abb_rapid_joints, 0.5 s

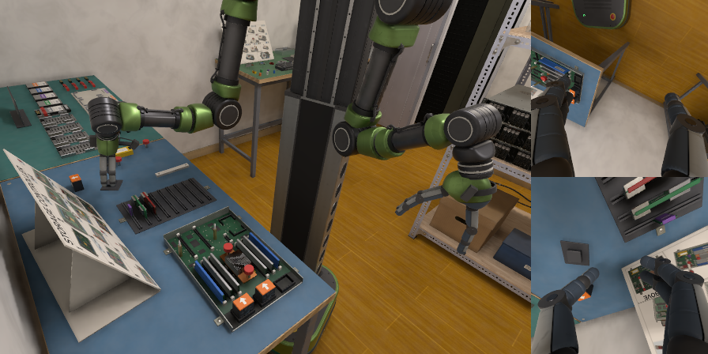R joints 24 3 101 -40 -105 -81, 432 -452 107, 14 -7 -99, 64 77 4, 57, tips 0 -38 146, 12 37 147, -12 37 147. L joints 56 -15 142 -5 -100 -146, 256 425 229, 19 -26 -95, 5 97 -25, 126, tips 0 75 145, 12 -74 147, -12 -74 146. Torso joints 752. Base. Camera 919 346 702, -73 -38 -57, -51 86 7
T_ROB_R: MoveAbsJ [23.8,3.2,101.2,-40.1,-104.6,-80.9], vmax, fine, tool0;
T_ROB_R: g_MoveTo 57.3;
T_ROB_R: Set_thumb [0.0,-37.7,145.6];
T_ROB_R: Set_index [11.5,36.8,146.5];
T_ROB_R: Set_middle [-11.5,36.7,146.9];
T_ROB_L: MoveAbsJ [56.1,-15.4,142.4,-5.3,-100.2,-145.7], vmax, fine, tool0;
T_ROB_L: g_MoveTo 126.1;
T_ROB_L: Set_thumb [0.0,74.7,145.3];
T_ROB_L: Set_index [11.5,-74.1,146.5];
T_ROB_L: Set_middle [-11.5,-73.8,146.4];
Set_torso [752.3];
Set_base [0.0,0.0,0.0];

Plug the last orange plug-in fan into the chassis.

T_ROB_R: MoveAbsJ [38.1,19.3,79.0,-38.2,-87.0,-106.3], vmax, fine, tool0;
T_ROB_R: Set_thumb [0.0,-37.2,145.3];
T_ROB_R: Set_index [11.5,36.4,146.9];
T_ROB_R: Set_middle [-11.5,37.1,147.2];
T_ROB_L: MoveAbsJ [56.2,-15.3,142.4,-5.3,-100.2,-145.8], vmax, fine, tool0;
T_ROB_L: Set_thumb [0.0,74.1,145.6];
T_ROB_L: Set_index [11.5,-74.1,146.3];
T_ROB_L: Set_middle [-11.5,-73.7,146.4];
Set_base [-0.1,-0.1,0.0];
